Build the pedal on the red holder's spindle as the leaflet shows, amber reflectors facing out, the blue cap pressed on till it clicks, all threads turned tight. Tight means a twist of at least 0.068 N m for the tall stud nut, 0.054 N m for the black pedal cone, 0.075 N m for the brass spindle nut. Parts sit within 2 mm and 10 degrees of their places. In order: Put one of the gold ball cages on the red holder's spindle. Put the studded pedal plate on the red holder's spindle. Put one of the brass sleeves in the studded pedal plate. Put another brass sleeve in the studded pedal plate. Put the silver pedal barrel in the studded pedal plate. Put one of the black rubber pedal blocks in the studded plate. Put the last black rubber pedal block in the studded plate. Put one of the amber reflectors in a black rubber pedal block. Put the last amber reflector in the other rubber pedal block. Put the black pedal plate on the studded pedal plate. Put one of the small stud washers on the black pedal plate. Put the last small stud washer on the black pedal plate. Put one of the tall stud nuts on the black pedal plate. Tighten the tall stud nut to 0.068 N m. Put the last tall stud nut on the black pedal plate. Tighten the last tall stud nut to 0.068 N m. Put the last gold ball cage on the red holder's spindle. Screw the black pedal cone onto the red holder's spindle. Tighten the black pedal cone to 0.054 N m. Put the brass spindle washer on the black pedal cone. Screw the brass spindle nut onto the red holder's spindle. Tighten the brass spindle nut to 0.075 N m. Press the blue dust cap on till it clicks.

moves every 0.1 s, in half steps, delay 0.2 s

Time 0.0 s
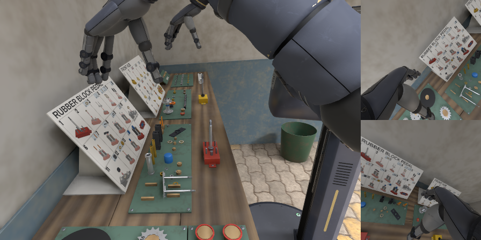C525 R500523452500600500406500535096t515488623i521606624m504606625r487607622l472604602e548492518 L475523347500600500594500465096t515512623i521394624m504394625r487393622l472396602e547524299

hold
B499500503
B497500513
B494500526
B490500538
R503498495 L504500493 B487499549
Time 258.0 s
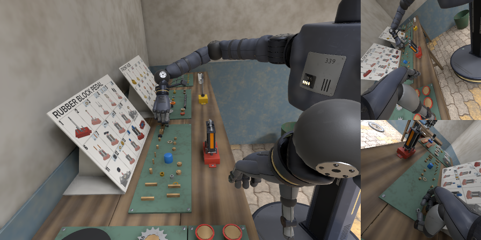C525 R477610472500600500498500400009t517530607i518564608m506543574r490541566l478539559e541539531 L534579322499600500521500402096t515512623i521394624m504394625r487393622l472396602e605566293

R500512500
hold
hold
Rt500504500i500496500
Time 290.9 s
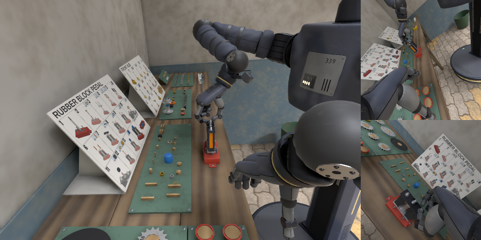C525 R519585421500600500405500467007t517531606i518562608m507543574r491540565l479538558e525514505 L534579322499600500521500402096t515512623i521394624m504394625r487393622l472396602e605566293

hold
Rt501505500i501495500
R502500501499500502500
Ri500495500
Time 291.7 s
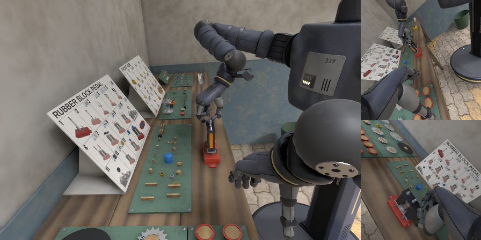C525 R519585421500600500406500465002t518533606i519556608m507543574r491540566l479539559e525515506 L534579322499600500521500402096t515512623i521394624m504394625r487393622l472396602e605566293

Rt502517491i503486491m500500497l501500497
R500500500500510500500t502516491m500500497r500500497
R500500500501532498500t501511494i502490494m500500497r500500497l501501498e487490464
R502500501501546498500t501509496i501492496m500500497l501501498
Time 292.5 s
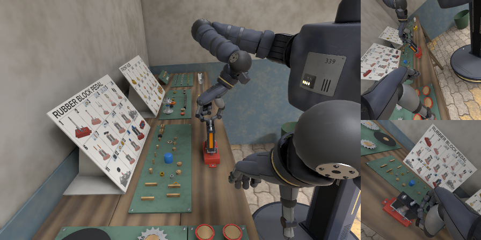C525 R520585421500600499400500499000t516535606i519556608m507544567r490540560l479540554e522514497 L534579322499600500521500402096t515512623i521394624m504394625r487393622l472396602e605566293

R502502501500550500500t503510495i502491495r500501498
R501502498500540500500t503512494i501489494m500501498r499501499l500501499
Rt504513492i502487492r499501499l500501499
Rt503507496i501493496r500501500
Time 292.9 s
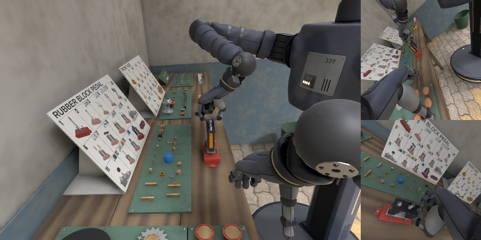C525 R520584421500600500406500535000t516535606i520556608m507544564r490541557l479541552e519513486 L534579323499600500521500402096t515512623i521394624m504394625r487393622l472396602e605566293

R500502500501496498500t501500500i502500500m500499501r501500500l500499500
R500502500501478498500t501498500i501501500l500499501
R498502499500448500500t501496501i501503500e511492547
R497500501500426500500t500495501i500504500
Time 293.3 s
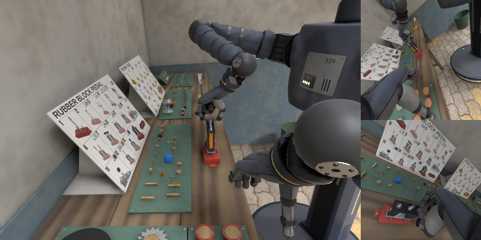C525 R520585421500600500407500536000t515535606i519556608m507544564r491542557l478541551e519514484 L534579323499600500521500402096t515512623i521394624m504394625r487393622l472396602e605566293

R499498502498420499500t500497500
R499500502498420499500t500500499i499504500m500500503r500499502l501500502e529508589
R498500499500420500500t501502500m500500506r500497503l500500503
R499498497499438502500i499501499m500500506r499499506l500499503
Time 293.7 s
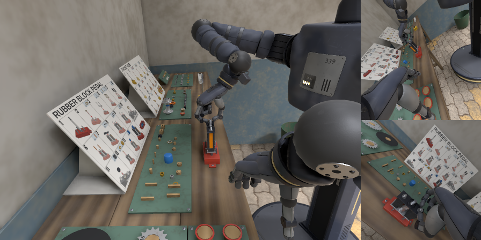C525 R519585421501600500403501476007t516530606i520561608m507543565r491541557l478541552e524514502 L534579323499600500521500402096t515512623i521394624m504394625r487393622l472396602e605566293

R500498500497470501500t501501500m499500506r499500504
Rt501500500i499500500m499500504r500500503l500500502
Rm500500503r500500502l501500502
Rr500500502
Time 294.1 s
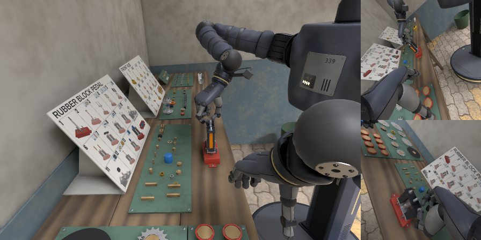C525 R519585421500600500413500450006t517532606i519562608m506543572r490540562l478540555e527516510 L534579323499600500521500402096t515512623i521394624m504394625r487393622l472396602e605566293

R500492500r500500502l500500502
R500478500r500500502l500500502
R494466491502502501500t500498500i500502500
R482464479502506501500r500501501e495470474
R464472459504510500500l500499501e484468450
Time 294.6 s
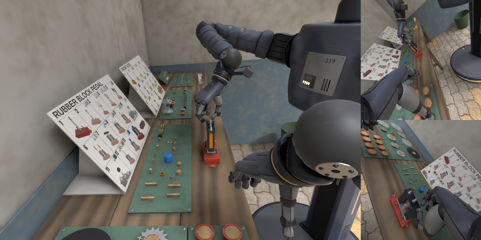C525 R519583421500600500413500450006t517532606i518562608m507543574r490539565l478540558e528515511 L534579323499600500521500402096t515512623i521394624m504394625r487393622l472396602e605566293

R446478440506514501500e476472421
R433492425508518503500e470482401
R429510421508522503500e470496389
R436536425510522504500l501500500e473512389
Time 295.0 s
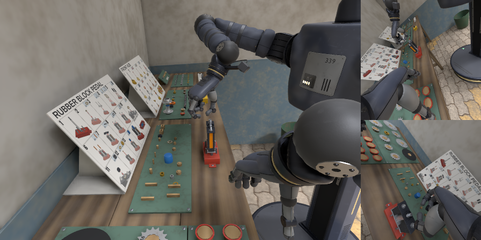C525 R512576413499600503410501457009t517530606i518564608m507543574r490540566l478539560e525509501 L534579323499600500521500402096t515512623i521394624m504394625r487393622l472396602e605566293

R443560433508522505500e477530394
R449578442507522504500e482544401
R452586449507520504500e488552405
R454584453507520504500
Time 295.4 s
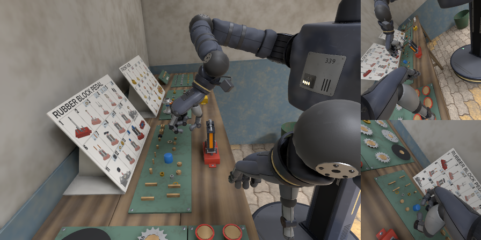C525 R498583396499599510404502472009t517530606i518564608m507543574r490540566l479539560e519511477 L534579322499600500521500402096t515512623i521394624m504394625r487393622l472396602e605566293

R459578456507518504500
R471564468505514503500
R485548483
R493530496501502503500
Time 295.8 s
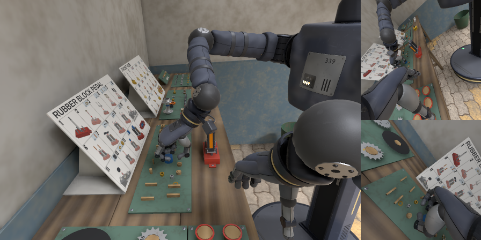C525 R487602385499599517401501488009t517530606i518564608m507543574r490540566l479539560e517525454 L534579322499600500521500402096t515512623i521394624m504394625r487393622l472396602e605566293

hold
R500502500
hold
hold
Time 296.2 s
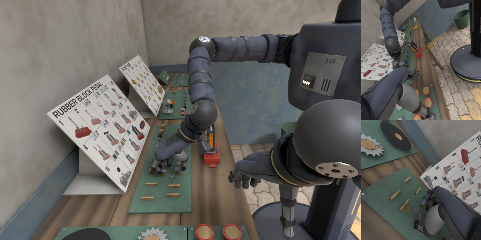C525 R485607384498598517401500490009t517530606i518564608m507543574r490540566l479539560e518528452 L534579323499600500521500402096t515512623i521394624m504394625r487393622l472396602e605566293

hold
hold
R500508500500502500500
R500514500
R500520500500502500500e502506489
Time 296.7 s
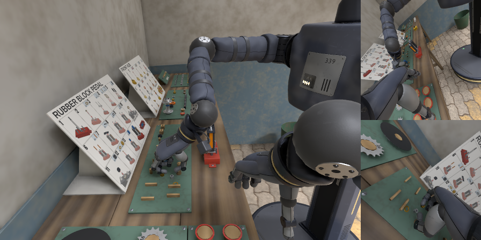C525 R485607383498598517401500490009t517530606i518564608m507543574r490540566l479539560e518528452 L534579323499600500521500402096t515512623i521394624m504394625r487393622l472396602e605566293

R500522500500502500500
R503518499
R502514501
hold
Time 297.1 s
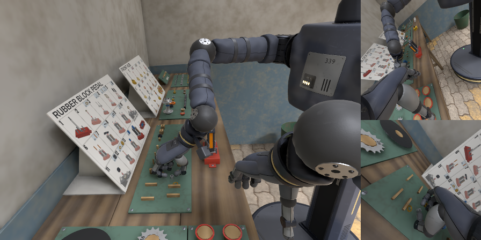C525 R485612383499598518400500492009t517530606i518564608m507543574r490540566l479539560e518530450 L534579322499600500521500402096t515512623i521394624m504394625r487393622l472396602e605566293

hold
Rt500504500i500496500
Rt500505500i500495500
Ri500495500
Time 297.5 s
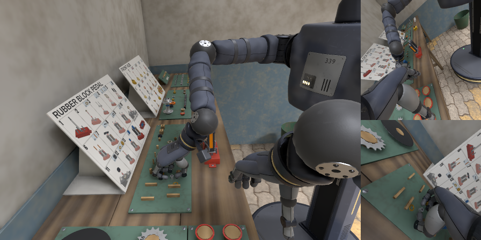C525 R486613383499598517400500492009t517530606i518564608m507543574r490540566l479539560e518531450 L534579322499600500521500402096t515512623i521394624m504394625r487393622l472396602e605566293

Ri500495500
Rt500501500i500495500
Rt500501500i501495500
Rt500499499i500499499
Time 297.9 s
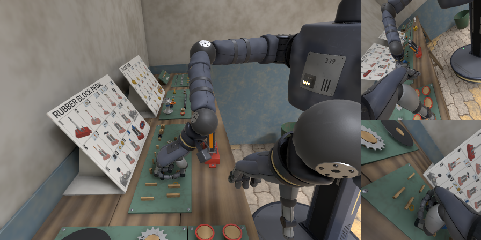C525 R486613383499598517400500492001t517535607i518558608m507543574r490540566l479539560e518531450 L534579323499600500521500402096t515512623i521394624m504394625r487393622l472396602e605566293

Rt501502498i501498498m500500499r500500498l500500498
Rt501504497i501497497m500500497r500500497l500500497
Rl501500497
Rt500505498i500496499m500500497r500500497l501500497
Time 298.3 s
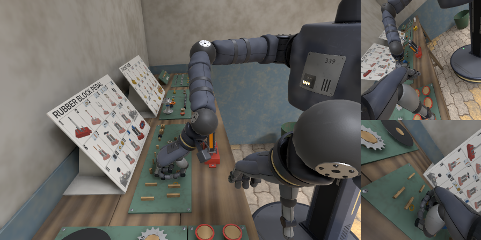C525 R486613383499598517400500492001t518534606i519556607m507543573r490540565l479539559e518531450 L534579322499600500521500402096t515512623i521394624m504394625r487393622l472396602e605566293

Rm500500497r500500497
Rm500500497l500500498
Rm500500497r500500497l500500498
R500492500
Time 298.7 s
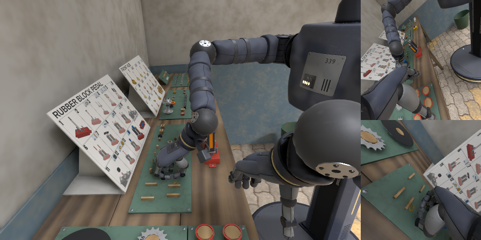C525 R486613383499598517400500492001t517534606i519556608m507543569r491540561l479539555e518531450 L534579322499600500521500402096t515512623i521394624m504394625r487393622l472396602e605566293

R500484500m500500497r499500497l500501498
R502478501
R503476502500498500500
R509472508500494500500i501495497m500501498r500501499l500501499
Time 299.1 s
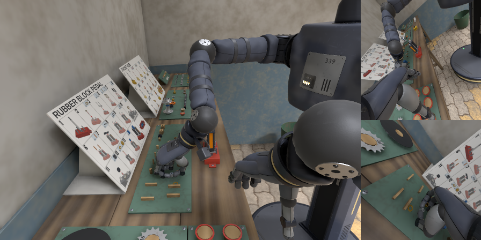C525 R486610383499598517400500492001t517534606i518556608m507543565r490540558l479540553e518529451 L534579322499600500521500402096t515512623i521394624m504394625r487393622l472396602e605566293

R519468514500490500500
R535456524500484500500
R548446532500476500500m500501499r500501499l500501499e498450553
R557436540500470500500e502440565
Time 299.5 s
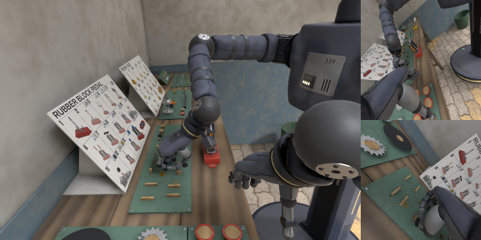C525 R490603386497598517401500484001t517534606i519556608m507544564r490541557l478541552e517524457 L534579322499600500521500402096t515512623i521394624m504394625r487393622l472396602e605566293

R566430546501466498500e506440577
R567426547501466498500r500501499e511444580
R564426545501466498500e517448579
R561436543501468498500e518458573
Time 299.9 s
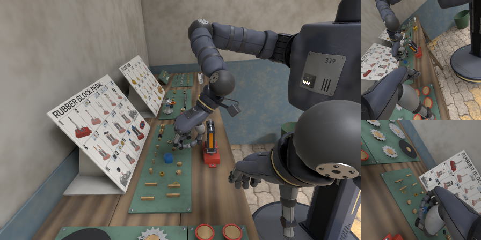C525 R502590394493598516407500464001t517534606i519556608m507545563r490542556l478542551e518514469 L534579322499600500521500402096t515512623i521394624m504394625r487393622l472396602e605566293

R557452540501472498500e518470566
R549476535501478498500e514486549
R538500526501484498500e508498533
R522514514501490498500
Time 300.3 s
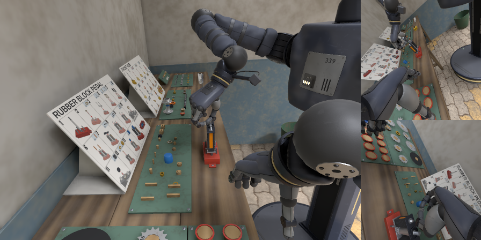C525 R514578403490598514417499444001t517534606i519556608m507545563r490542556l478542551e521505484 L534579323499600500521500402096t515512623i521394624m504394625r487393622l472396602e605566293

R510520506
R503514502
hold
hold
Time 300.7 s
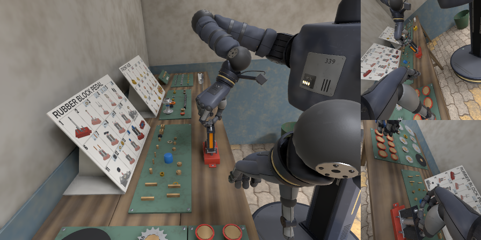C525 R519581406490598514421500439001t517534606i519556608m507545563r490542556l478542551e522506489 L534579322499600500521500402096t515512623i521394624m504394625r487393622l472396602e605566293

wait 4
R500500500504500509500
R501500498507500516500
R505502496509500520500
R502502497510500518500
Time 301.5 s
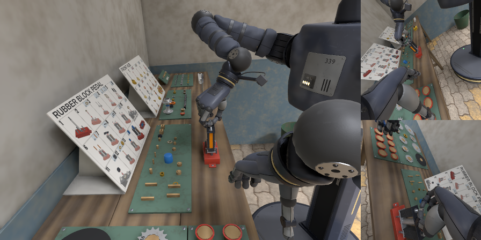C525 R518581406487598515421499439001t517534606i519556608m507545563r490542556l478542551e522506487 L534579323499600500521500402096t515512623i521394624m504394625r487393622l472396602e605566293

R501504498505500510500
R500508500
R501510503
R502508501
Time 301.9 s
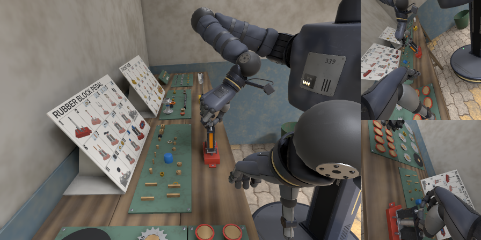C525 R519581406475595521421493439001t517534606i519556608m507545563r490542556l478542551e521505480 L534579322499600500521500402096t515512623i521394624m504394625r487393622l472396602e605566293

R500508500
R500508500
R500508500
R500508500
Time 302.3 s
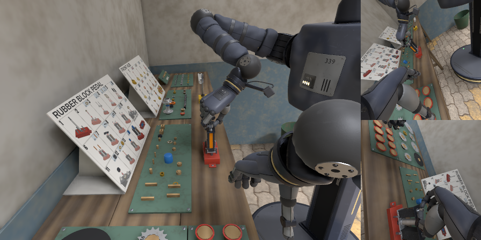C525 R519583406476595521421493439001t517534606i519556608m507545563r490542556l478542551e521506480 L534579322499600500521500402096t515512623i521394624m504394625r487393622l472396602e605566293

R500506500
hold
hold
Rt502504499r499501500
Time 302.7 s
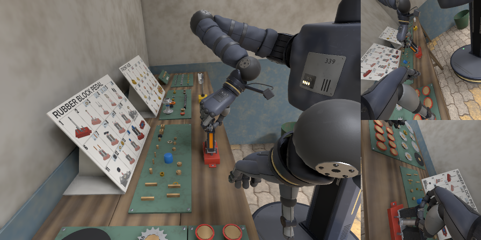C525 R519584406475595520421493439002t517534606i519556608m507545563r490542556l478542551e520506479 L534579323499600500521500402096t515512623i521394624m504394625r487393622l472396602e605566293

hold
hold
R502500501500512500500t500502499i500498499
R502500501500522500500t499499500i500501501r501500500e500494469
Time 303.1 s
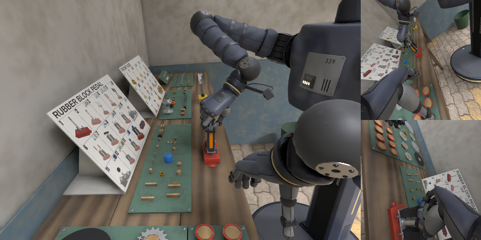C525 R518585406476595520421493439001t518535606i519555607m507545563r490543556l478542551e520507479 L534579323499600500521500402096t515512623i521394624m504394625r487393622l472396602e605566293

R500500500502526501500t499500500
R498500499502528501500t499500500
R498500499500528500500
R497500501500528500500
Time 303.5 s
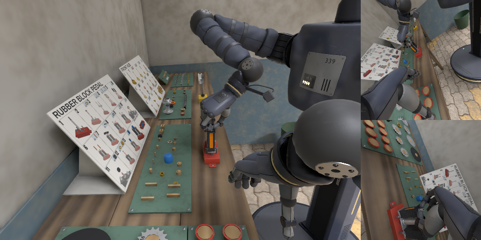C525 R519585406478595524414493449002t518534606i519556608m507545563r490543556l478542551e520506474 L534579322499600500521500402096t515512623i521394624m504394625r487393622l472396602e605566293

R499500502500528500500
R500500500498526499500t500496501i499504499
R503498502492518495500t500495501
R506496506486508489500t500496500
